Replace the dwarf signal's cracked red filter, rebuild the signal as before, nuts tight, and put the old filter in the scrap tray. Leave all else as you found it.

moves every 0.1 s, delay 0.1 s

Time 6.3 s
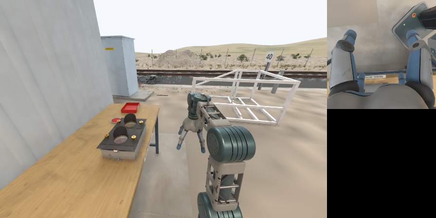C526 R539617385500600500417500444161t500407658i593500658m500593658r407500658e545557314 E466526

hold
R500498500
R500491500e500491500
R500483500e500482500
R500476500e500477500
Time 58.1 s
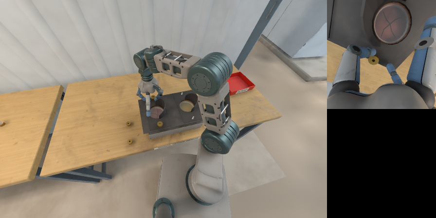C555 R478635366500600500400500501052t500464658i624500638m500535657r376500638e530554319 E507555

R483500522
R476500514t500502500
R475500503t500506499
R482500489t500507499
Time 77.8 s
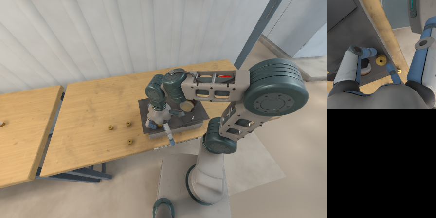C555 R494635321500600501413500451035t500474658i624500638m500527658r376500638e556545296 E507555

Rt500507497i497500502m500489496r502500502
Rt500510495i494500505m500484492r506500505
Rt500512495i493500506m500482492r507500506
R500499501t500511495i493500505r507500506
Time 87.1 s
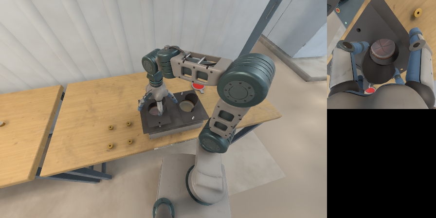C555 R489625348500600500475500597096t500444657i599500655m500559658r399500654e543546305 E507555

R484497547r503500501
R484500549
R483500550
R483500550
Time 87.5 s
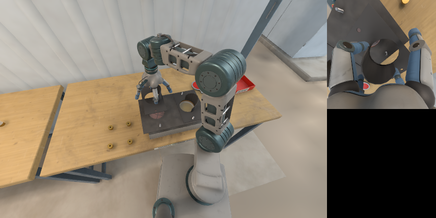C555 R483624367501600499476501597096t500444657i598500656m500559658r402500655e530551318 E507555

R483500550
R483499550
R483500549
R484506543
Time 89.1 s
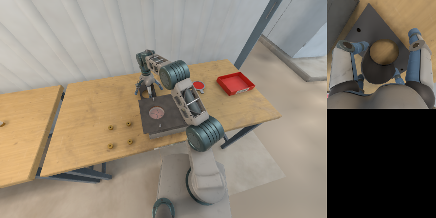C555 R471661403500600500476500597096t500444657i598500656m500559658r403500655e509577345 E507555

R500501499t500521496m500466492
Rt500507499m500488499
Rt500499500m500501500
R500499500t500497500m500503500
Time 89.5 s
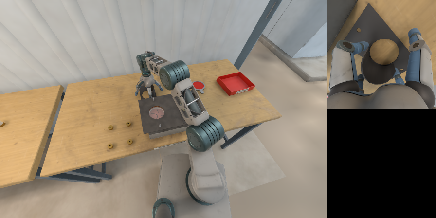C555 R471662402500600500476500597099t500443657i598500656m500560658r403500655e509577345 E507555

Rt500495500m500505500
Rt500484500i513500493m500514500r488500494
Rt500486500i515500491r482500490
Rt500491500i515500491m500507499r485500491
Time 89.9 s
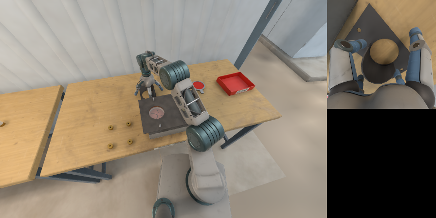C555 R471662402500600500476500597123t500429657i606500652m500571658r394500651e509577345 E507555

Rt500499500i512500491r486500490
Ri512500491r489500491
Ri510500492m500499500r491500493
Rr494500495
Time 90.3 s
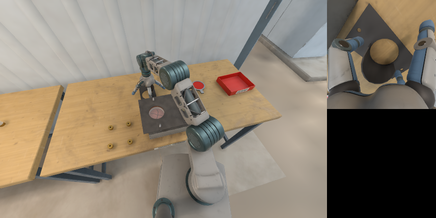C555 R471662402500600500476500597125t500428657i620500641m500572657r379500641e509577345 E507555

hold
Ri502500498
Ri501500499
R500497500
R501482500
R502466499
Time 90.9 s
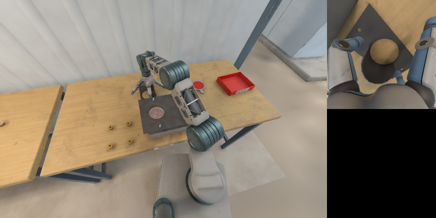C555 R471661402500600500476500597125t500428657i624500638m500572657r376500638e509576344 E507555

R507457495
R512457491
R519456486
R525456482
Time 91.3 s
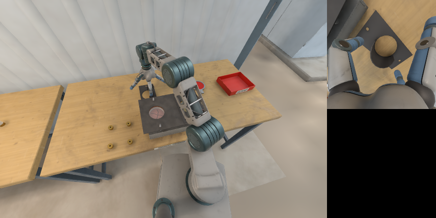C555 R474643400500600500476500597125t500428657i624500638m500572657r376500638e515566339 E507555

R528457480
R530460479
R533469476
R538480473
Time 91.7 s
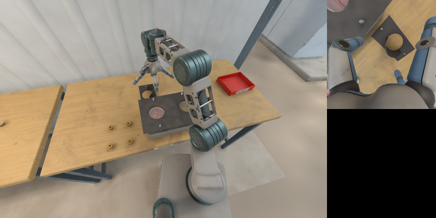C555 R486625391500600501475499597125t500428657i624500638m500572657r376500638e526555328 E507555

R542490470
R545497469
R546500468
R546500467
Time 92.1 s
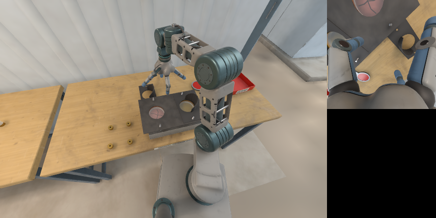C555 R502622381500600501476499597125t500428657i624500638m500572657r376500638e538549318 E507555

R546500467
R546500467
R545500468e535497465
R543503469
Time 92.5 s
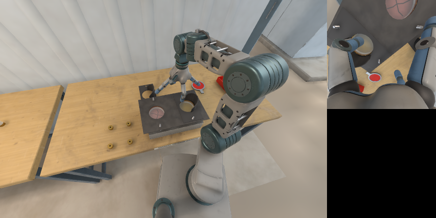C555 R521622367500600501475499597125t500428657i624500638m500572657r376500638e553545302 E507555

R534513476
R521523485
R510530494
R504529498
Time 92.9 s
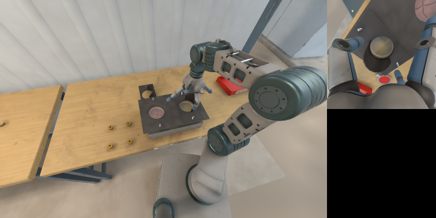C555 R536628356500600500475500597125t500428657i624500638m500572657r376500638e563545292 E507555

R501518500
R499506500
hold
Rt500507500m500493500
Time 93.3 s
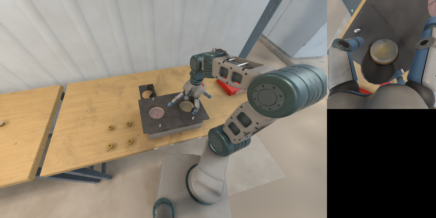C555 R537635356500600500475500597125t500428657i624500638m500572657r376500638e562545293 E507555

Rt500513500m500487500
Rt500513500
Rt500512500m500488500
Rt500503500m500495500
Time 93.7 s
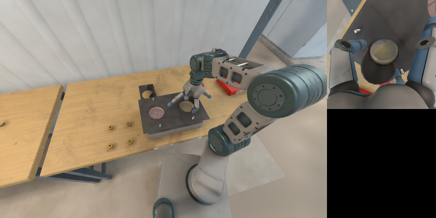C555 R537635356500600500476500597102t500440657i624500638m500561657r376500638e562545293 E507555

Rt500509499i497500503m500483498r502500502
Rt500519497i494500506m500467494r505500505
Rt500526495m500459490r507500506
Ri493500506r507500506
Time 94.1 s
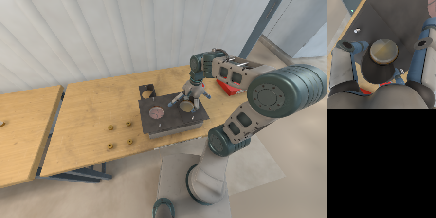C555 R537635356500600500476500597097t500443657i619500642m500558657r380500642e562545293 E507555

Rt500529493i492500506m500457488r507500506
Rt500528494i493500505r507500505
Ri494500504r506500505
Ri494500504r505500503
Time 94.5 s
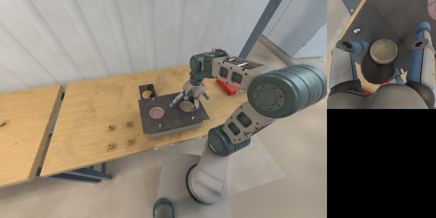C555 R537635356500600500476500597096t500443657i612500648m500559657r387500648e562545293 E507555

Ri493500504r505500504
hold
R500498500i495500503r504500503
R500492500i495500503r501500500
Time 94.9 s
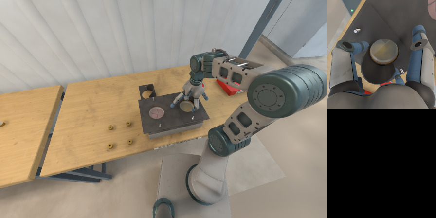C555 R537635356500600500476500597096t500443657i605500652m500559657r392500651e562545293 E507555

R500485500i495500503r498500499
R500482500
R499481502
R496482514
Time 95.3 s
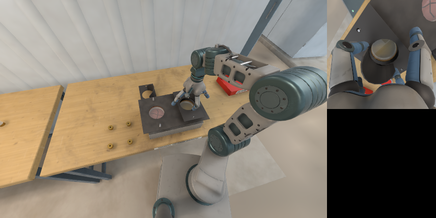C555 R536628356500600500476500597096t500443657i600500655m500559657r392500651e563545292 E507555

R492485527
R488492539
R486497547
R485500550
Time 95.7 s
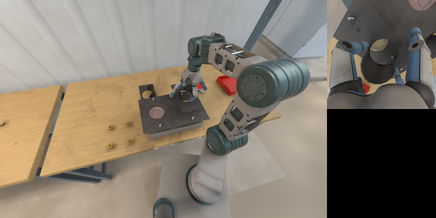C555 R532624371500600499476501597096t500443657i600500655m500559657r391500651e556546305 E507555

R485500551
R485500550
R485500550
R485500551
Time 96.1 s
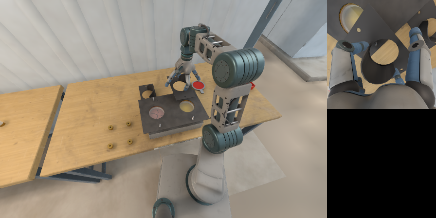C555 R527624390500600499475501597096t500443657i600500655m500559657r391500650e549550320 E507555

R485500550
R486505544
R489512536
R493523524
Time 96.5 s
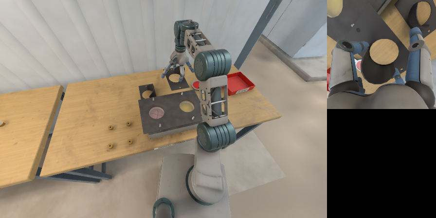C555 R520627411500600499475501597096t500443657i600500655m500559657r391500650e538564342 E507555

R496532513
R498538505
R500541501
R500543500
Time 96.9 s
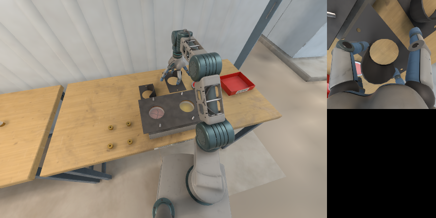C555 R519640415500600499476501597096t500443657i600500655m500559657r391500650e537568346 E507555

R500542499
R500536499
R500528500
R500519500
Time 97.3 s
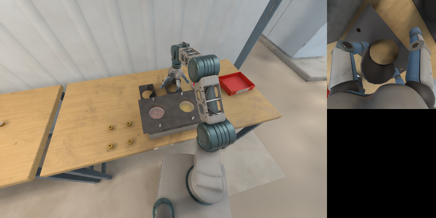C555 R519658415500600500476500597096t500443657i600500655m500559657r391500650e537572348 E507555

R500512499
hold
R500500500t500521497i500500499m500467493
Rt500507499i500500499m500488499
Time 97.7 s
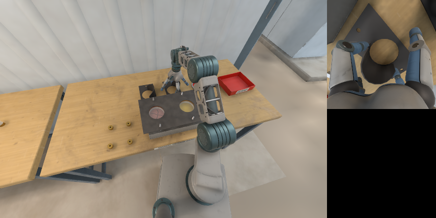C555 R519662415500600500476500597097t500443657i599500655m500559657r391500650e537573349 E507555

Rt500499500i501500500m500501500
Rt500497500i500500501m500503500
Rt500495500i500500501m500505500
Rt500485500i511500493m500514500r493500495
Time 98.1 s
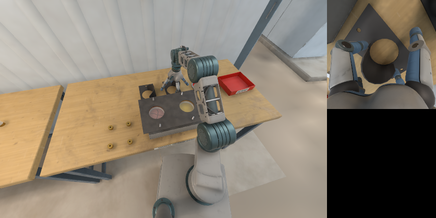C555 R519662415500600500476500597103t500440657i600500655m500562657r391500650e537573349 E507555

Ri515500490m500512500r489500492
Rt500492500m500507500
Ri512500491r491500492
Ri511500491
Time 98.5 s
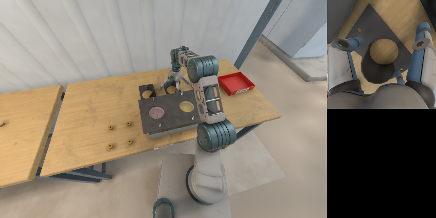C555 R519662415500600500476500597126t500428657i615500646m500572657r381500643e537573349 E507555

Rr495500496
Ri506500495
Rr498500498
hold
hold
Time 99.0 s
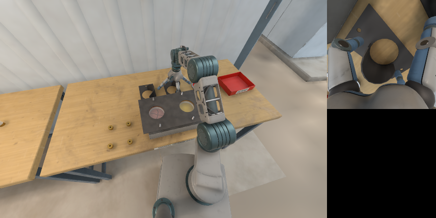C555 R519662415500600500476500597126t500428657i624500638m500572657r377500639e537573349 E507555

R501483500
R500467499t500507501m500494500
R500459496t500513501m500488500e505488489
R500460492501500500500t500513500m500488500
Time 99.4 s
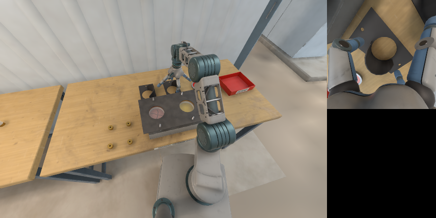C555 R519651414500600500475500597115t500434658i624500638m500568658r376500638e538569346 E507555

R501459485502500501500t500511500m500488500
R499459476502500501500t500502500m500495500
R499461469502500501500t500511499i497500502m500482498r502500502
R499467464503500501500t500503500i499500500m500496500r500500499
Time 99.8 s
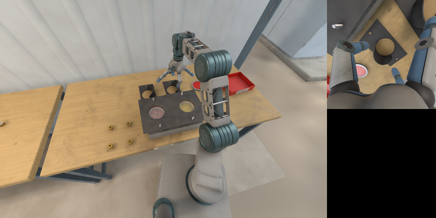C555 R519633405499600504476496597093t500444658i624500639m500556657r376500638e541558334 E507555

R499478458504500501500t500514498i497500502m500481497r502500502
R499488452505500501500t500497500i502500498m500504500r499500499
R499495449505500501500i501500499
R499498447505500502500
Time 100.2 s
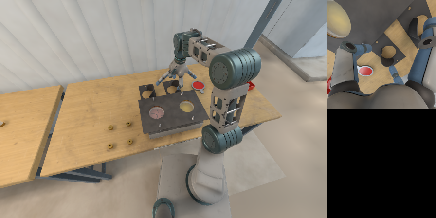C555 R518627386497599512476488596083t500448657i623500639m500549657r377500639e549548313 E507555

R499500446505500502500i501500500m500505501
R498500446505500501500
R498500446504500501500i501500500
R498500446504500501500
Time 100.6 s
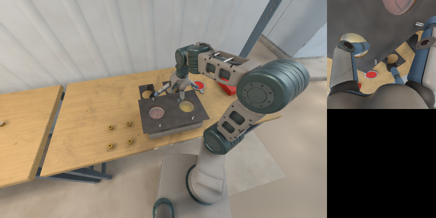C555 R518627363495598521476479595090t500445657i624500638m500554657r376500638e560545292 E507555

R499501446505500501500
R498502446505500501500e547514480
R498504447504500501500e551515501
R499507450504499501500e547516526
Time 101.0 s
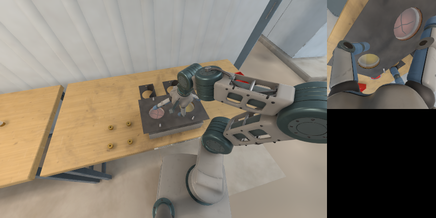C555 R517628341493595529477470593090t500445657i624500638m500555658r376500638e580551284 E507555

R499516461503499501500e528504528
R498524472502500500500e505489512
R499528483e488482492
R499528492e483486486
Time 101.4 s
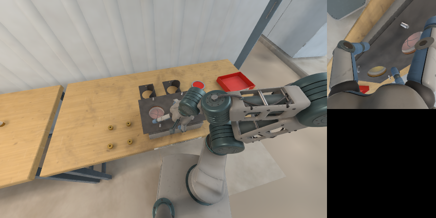C555 R517636329492594534477465591090t500445657i624500638m500555658r376500638e585549290 E507555

R499518499e488492490
R499507500
hold
R500500500
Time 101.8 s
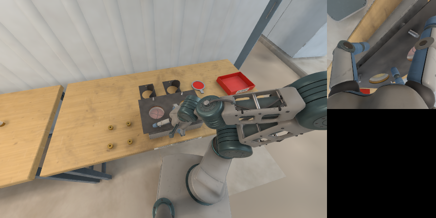C555 R516641328492594533477466591090t500445657i624500638m500555658r376500638e581547288 E507555

R500500501
R499500506
R497500511e491496493
R496500515e487495492
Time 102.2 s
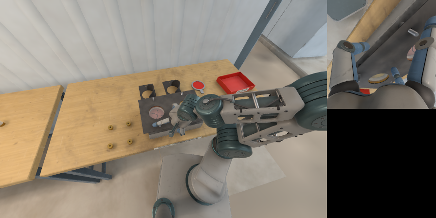C555 R516641330492594533477466591090t500445657i624500638m500555658r376500638e579546286 E507555

R497499514e488496494
R498494511500500501500
R499489506
R499485503t500503500
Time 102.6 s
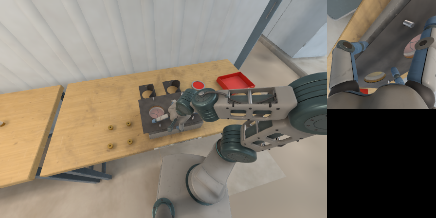C555 R515639335492594533477466591095t500441657i624500638m500555658r376500638e577545285 E507555

R499484503t500506500
R498483503t500507500
R498484504t500509500
R498491504t500511500
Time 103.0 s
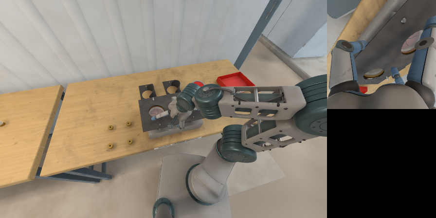C555 R515633335491594533477466591097t500439658i624500638m500555658r376500638e579546284 E507555

R498500504t500512499
R499506503t500511499
R499507503
R499507502t500509499
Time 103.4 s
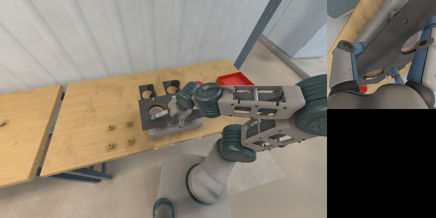C555 R515635336492594533477466591091t500444657i624500638m500555658r376500638e578545285 E507555

R500506500t500509499
R501505495
R503504489
R502503490t500503500
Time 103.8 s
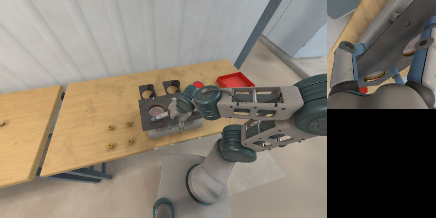C555 R515637333491594533477466591083t500452657i624500638m500555658r376500638e579546284 E507555

R501501495t500496501
Rt500493501
hold
R501499499
